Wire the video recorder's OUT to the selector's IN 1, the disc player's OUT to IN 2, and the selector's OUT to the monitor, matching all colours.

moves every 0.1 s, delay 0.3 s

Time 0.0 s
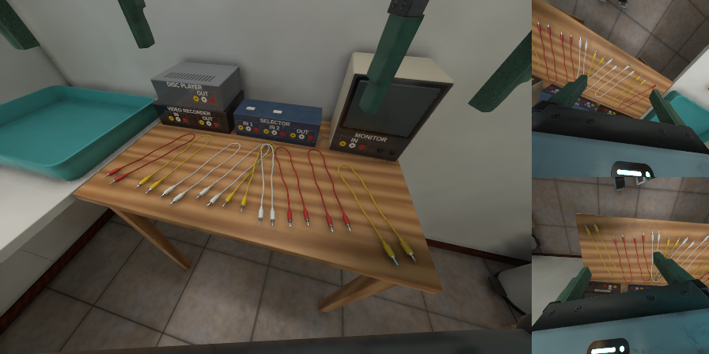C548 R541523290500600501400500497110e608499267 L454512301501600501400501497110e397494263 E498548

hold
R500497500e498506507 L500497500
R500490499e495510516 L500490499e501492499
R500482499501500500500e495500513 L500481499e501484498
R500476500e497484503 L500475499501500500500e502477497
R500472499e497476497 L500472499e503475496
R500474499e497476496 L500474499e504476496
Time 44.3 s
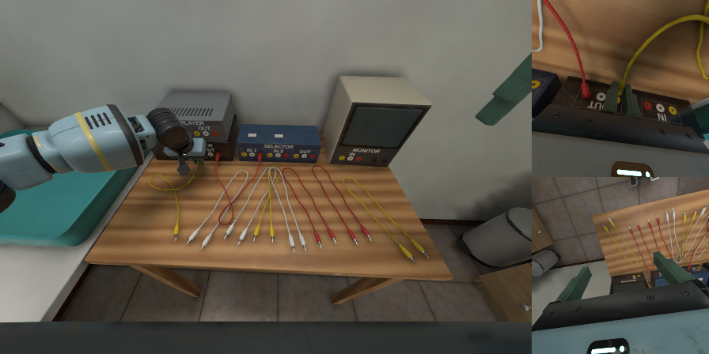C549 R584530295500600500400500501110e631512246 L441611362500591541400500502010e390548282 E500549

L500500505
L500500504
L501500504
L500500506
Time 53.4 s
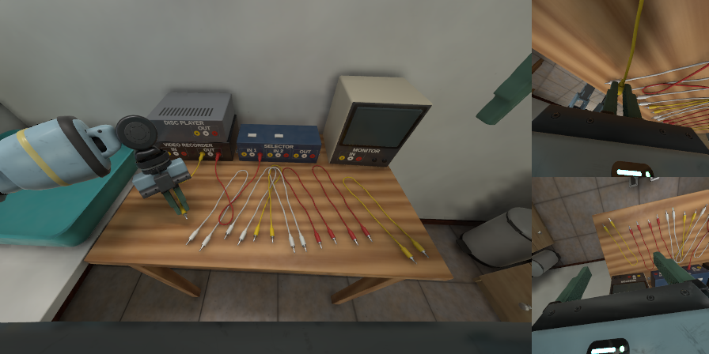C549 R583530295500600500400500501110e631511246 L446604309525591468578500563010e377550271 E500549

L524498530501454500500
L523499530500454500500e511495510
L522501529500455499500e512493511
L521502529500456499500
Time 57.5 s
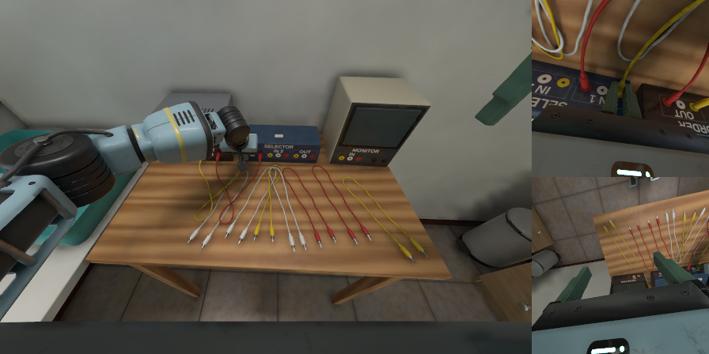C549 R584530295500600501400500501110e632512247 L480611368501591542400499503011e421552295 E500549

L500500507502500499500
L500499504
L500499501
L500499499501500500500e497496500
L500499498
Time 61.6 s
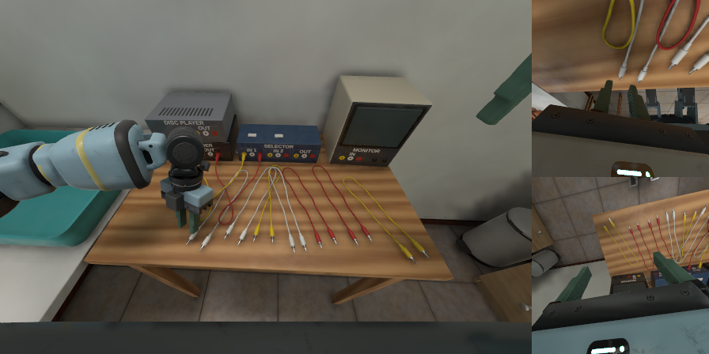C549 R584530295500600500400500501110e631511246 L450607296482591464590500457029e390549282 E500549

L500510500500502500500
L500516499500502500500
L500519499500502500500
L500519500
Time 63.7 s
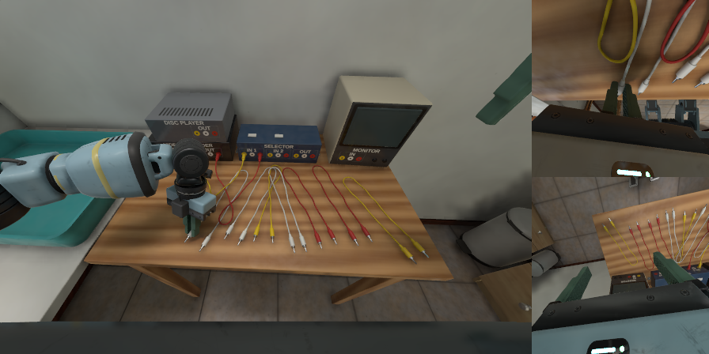C549 R583530295500600501400500501110e631512246 L450612298486591462594500466011e391552282 E500549

L503488524500455500500e489497492
L502492525500455500500e488497491
L502494525500455500500e487498490
L502496525500454500500e487499489
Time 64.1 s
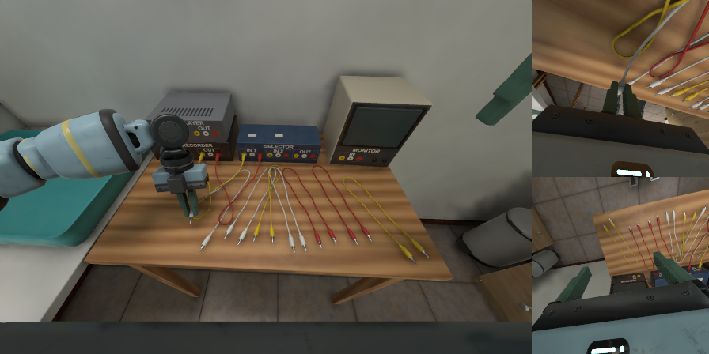C549 R584530295500600500400500501110e632512246 L451604306507591460598500519011e387549280 E500549

L502497525500454500500e487497489
L501498526501455500500
L500500526500455500500
L499499527500455500500
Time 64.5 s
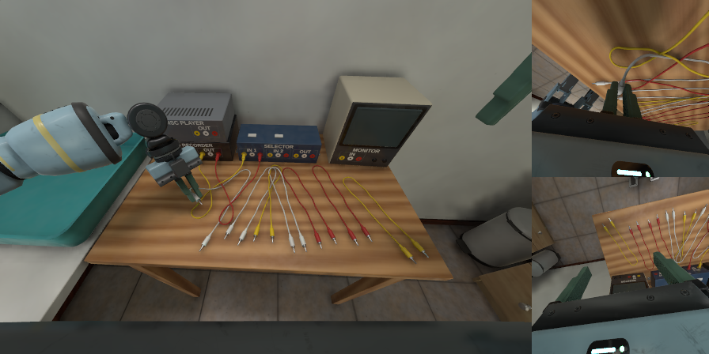C549 R583530295500600501400500501110e631512246 L452601317531591473565500576011e382549276 E500549

L499501527500454500500e494496494
L498502527501454500500e496494496
L497502527500455500500e499495499
L496504527500455500500e503496504
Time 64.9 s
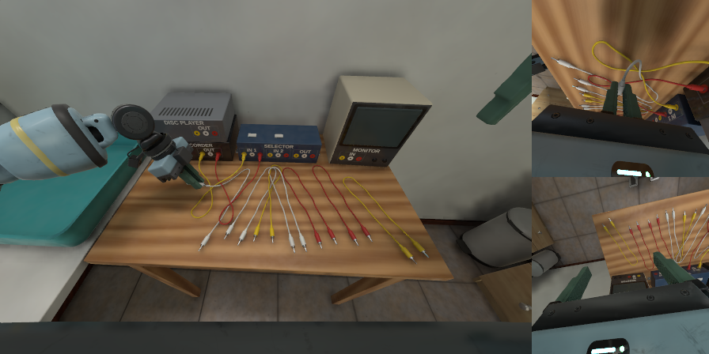C549 R583530295500600501400500501110e631511246 L452601328540591498503500600011e378548272 E500549

L497505527500454500500e508496508
L496505527500454500500e512497511
L495506528500455500500e517499515
L494511528500457500500e521502518
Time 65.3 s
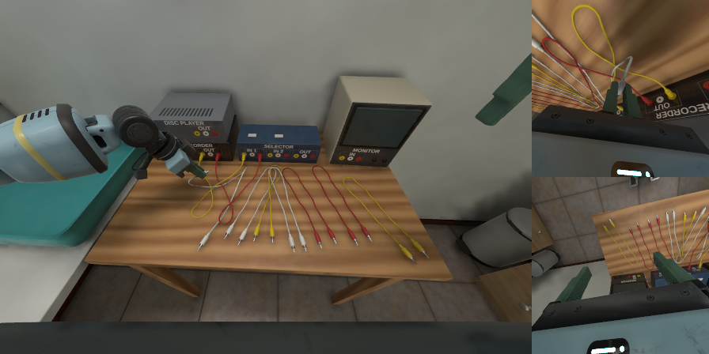C549 R584530295500600500400500501110e631511246 L451603341530592527433500574011e379545273 E500549

L495512529500462500500e524504519
L496512528500469500500e524505517
L497513523500480500500
L499511517501490500500
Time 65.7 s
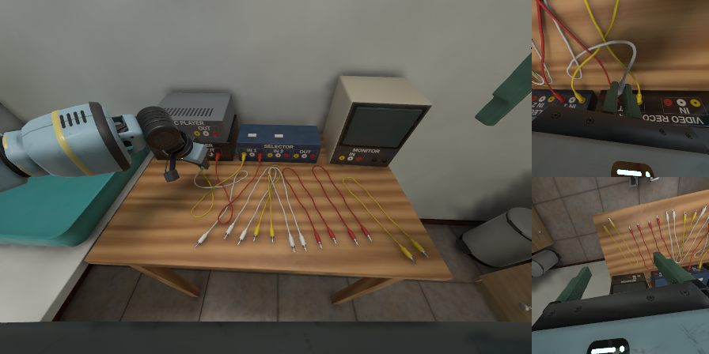C549 R584530295500600500400500501110e632511246 L449606352511591539404500527011e385545278 E500549

L499506509
L500502502500499500500
hold
hold
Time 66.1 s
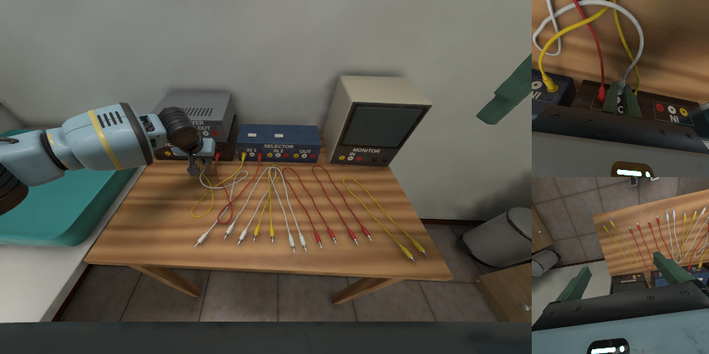C549 R583530295500600500400500501110e631511246 L448610361501591541400500502011e394548284 E500549

L501499503
L501499506
L501499507
L500500505
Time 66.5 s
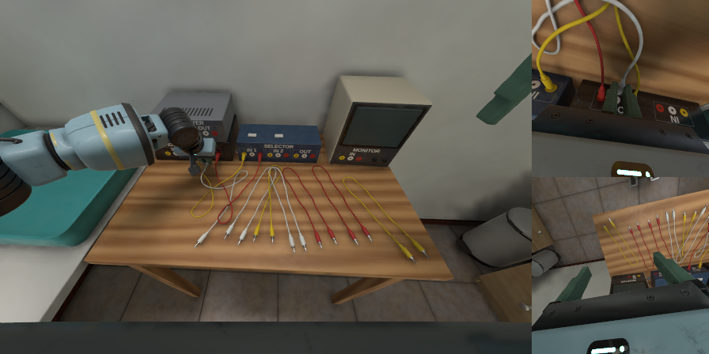C549 R583530295500600500400500501110e631511246 L448611361500591541400500502011e394548284 E500549

L500500504
L500500505
L500500506
L500500506
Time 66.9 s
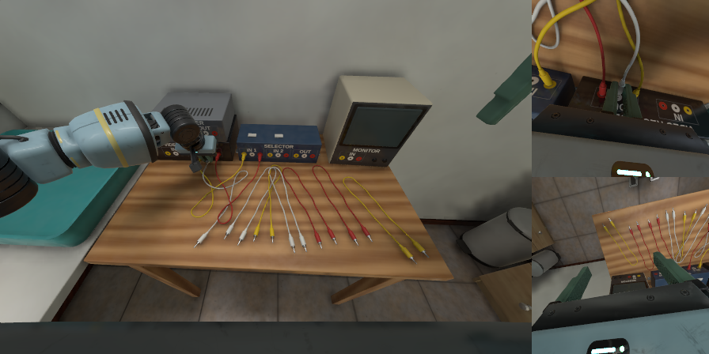C549 R584530295500600500400500501110e631511246 L448610364500591540400500502011e396548285 E500549

L500500505
hold
hold
hold
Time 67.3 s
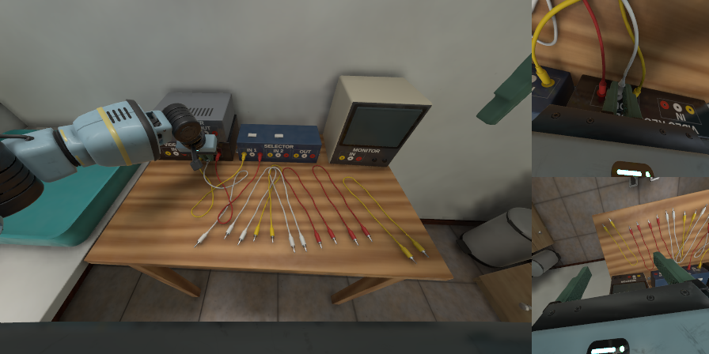C549 R584530295500600501400500501110e631511246 L448610365500592540400500502011e398549287 E500549

L500500505502500499500
L500500509503500499500
L500501511505500500500
L500501513507500500500
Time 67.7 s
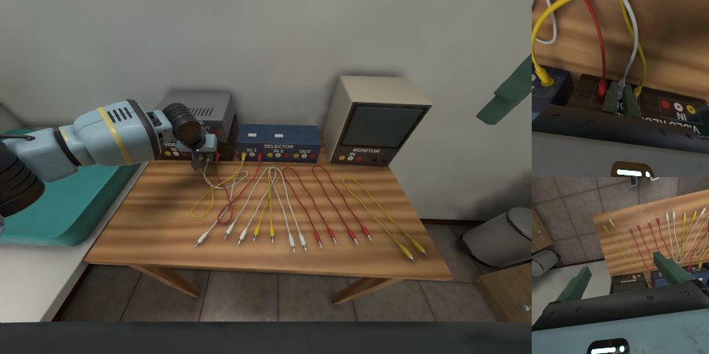C549 R584530295500600501400500501110e631511246 L448610366501591540400500502011e398549286 E500549

L500501514507500500500
hold
L499500512500500500500
L500500511497500500500
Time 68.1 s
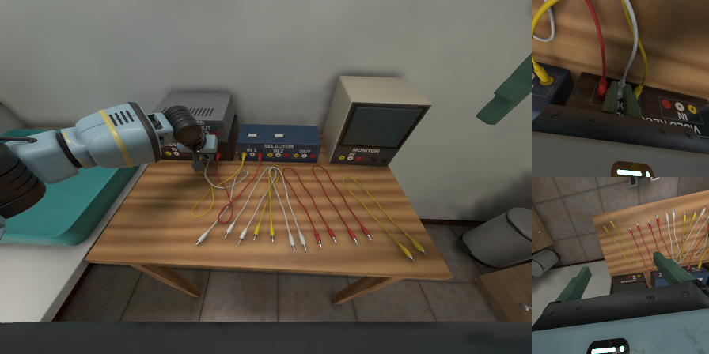C549 R584530295500600501400500501110e631512247 L449611368501590544400500502011e398549287 E500549

L500500510
hold
L500500510502500499500
hold
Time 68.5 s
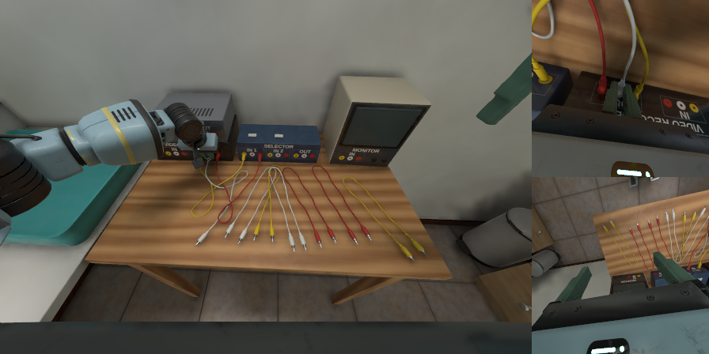C549 R584530295500600501400500501110e631512247 L449611368500591540400499502011e399549288 E500549

hold
L500500507502500499500
L500500503501500499500e499496500
L500500501
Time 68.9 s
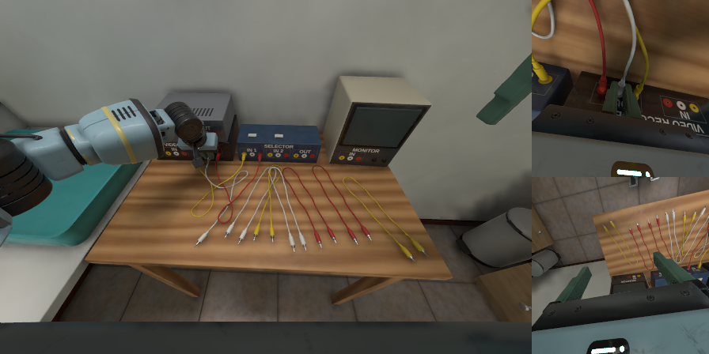C549 R584530295500600501400500501110e631512247 L449611368500592540400500502011e400549288 E500549

L500500499
L500500498
hold
hold
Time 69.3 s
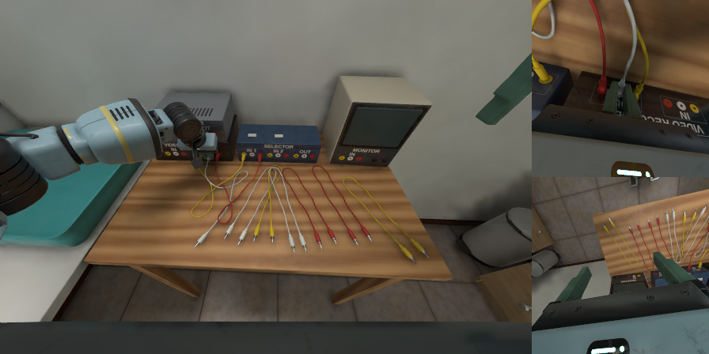C549 R584530295500600500400500501110e631511246 L448611367501591541400500502011e398548287 E500549

L500500498500500500510
hold
hold
L500499500
L500498499
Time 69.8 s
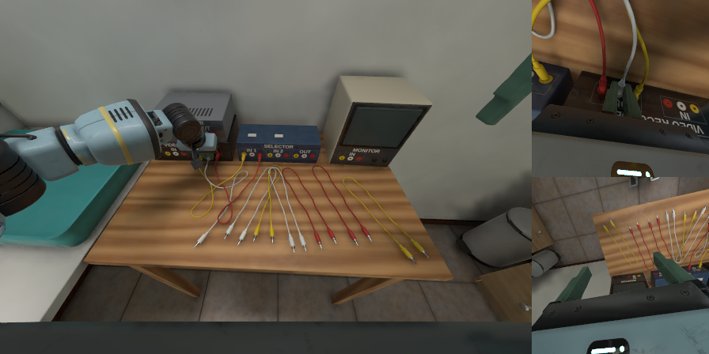C549 R584530295500600500400500501110e631511246 L448611367501591541400501502021e398548286 E500549

L501491494500503500500
L502482488500509500507
L505476478500522500500
L508476469500534500500
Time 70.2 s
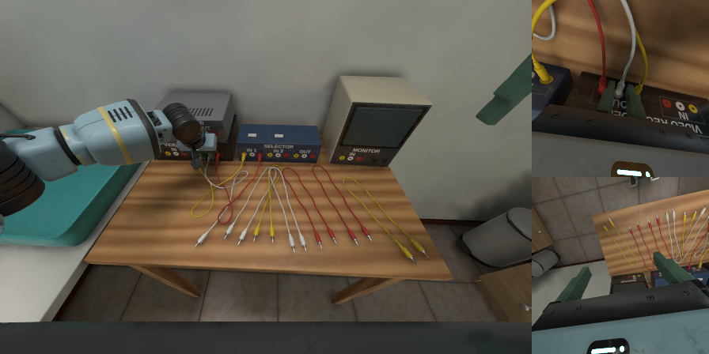C549 R584530295500600500400500501110e631511246 L448610366501591541400500502021e397548286 E500549

L509482465500542500500e473493481
L509488465500547500500e477496483
L510491465500548500500
L510495465499548500500
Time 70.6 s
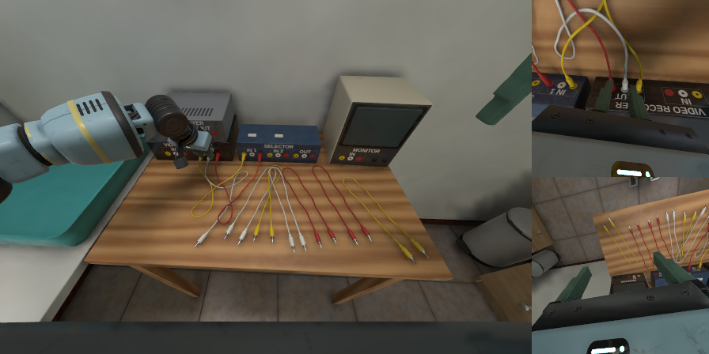C549 R584530295500600500400500501110e631512246 L450601358513591539405500531028e389545281 E500549

L509495466499548500500
L508498465500548500500
L507499465500549500500e501504500
L506500465500549500500e505501504
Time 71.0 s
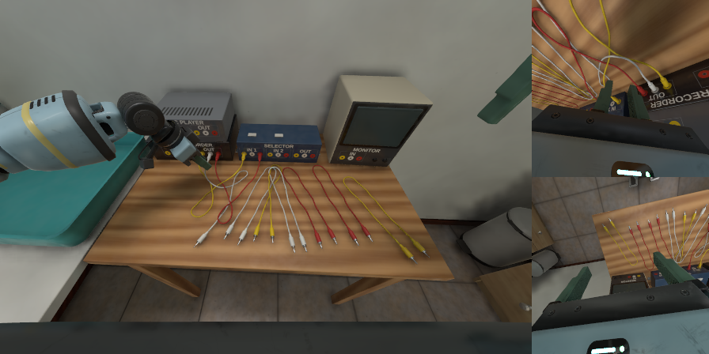C549 R583530295500600501400500501110e631511246 L455597341536591518455500589028e381545275 E500549

L506501465500548500500e508501507
L505502465500548500500e510504508
L504501466500548500500e511501509
L503503467500548500500
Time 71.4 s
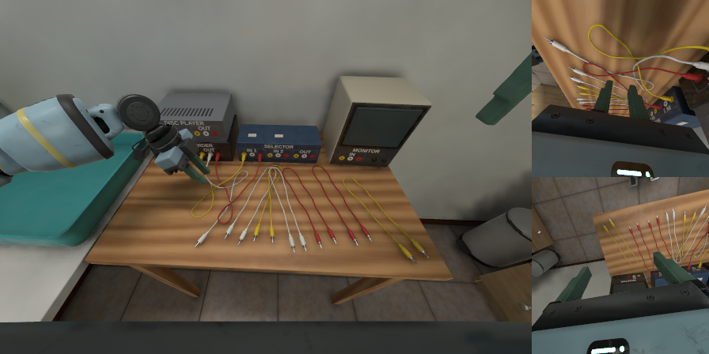C549 R583530295500600500400500501110e632512246 L457597326539591490525500597028e382547276 E500549

L502505467500548500500
L502504468500548500500
L501506468500547500500e515501510
L501509469500546500500e514501509
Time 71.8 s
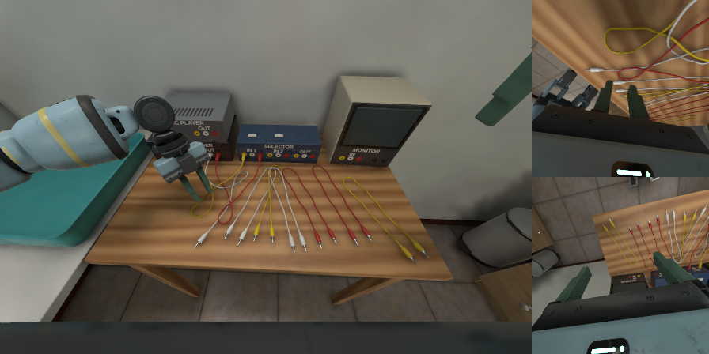C549 R584530295500600500400500501110e631511246 L459598311523591467582500557028e387548280 E500549

L501512474500541500500e513503508
L501514479500534500500e512505507
L500515485500523500500
L500515491500513500500
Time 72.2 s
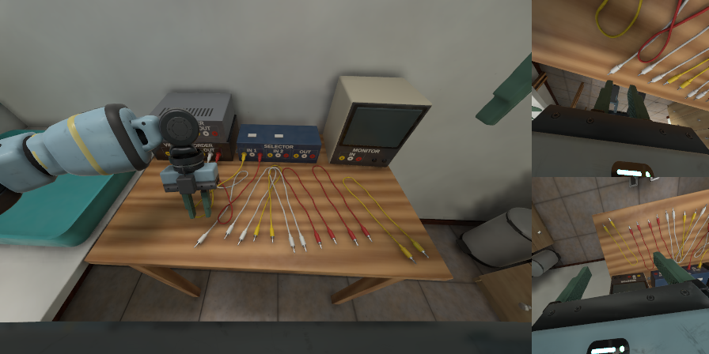C549 R583530295500600500400500501110e631512246 L459601298497592460600500491028e393549284 E500549

L500510496500506500500
hold
hold
hold
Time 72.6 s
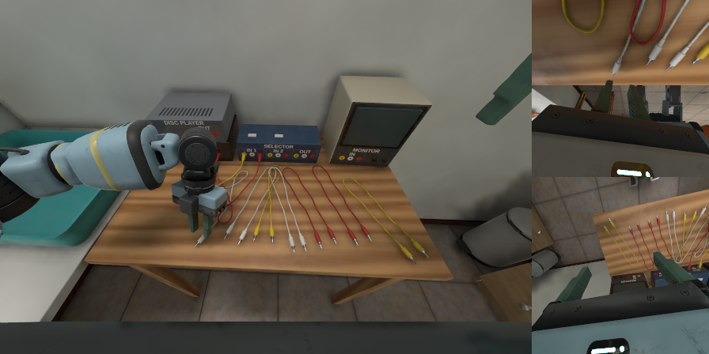C549 R584530295500600500400500501110e631511246 L459607292484591463592500461028e396552285 E500549

L498502502500502500500
L496506503500505500500
L494513503500508500500
L493519503500509500500
L495521502500506500500
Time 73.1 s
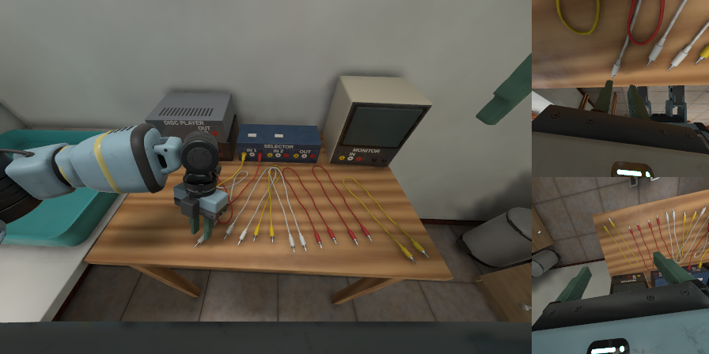C549 R583530295500600500400500501110e631511246 L459608292484591463591500459028e396552285 E500549

L497519501500503500500
L499514500
L500509500
L500505500
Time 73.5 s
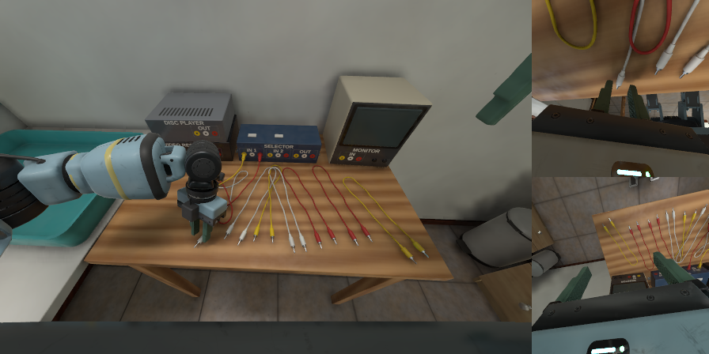C549 R583530295500600500400500501110e631511246 L456616293480591465586500450028e396556285 E500549

hold
hold
hold
L500502500500500500472
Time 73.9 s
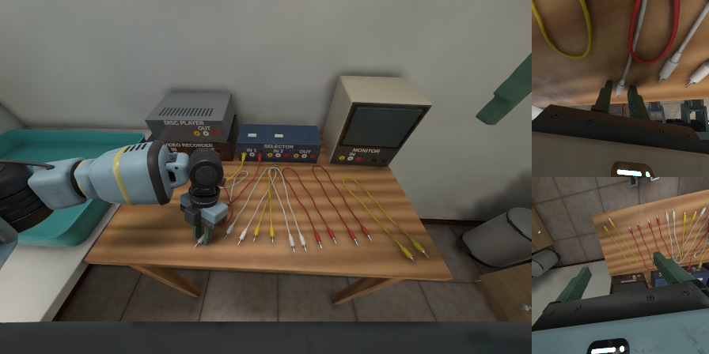C549 R583530295500600501400500501110e631512246 L456619294479591465586500449028e396557285 E500549

hold
hold
hold
hold
hold
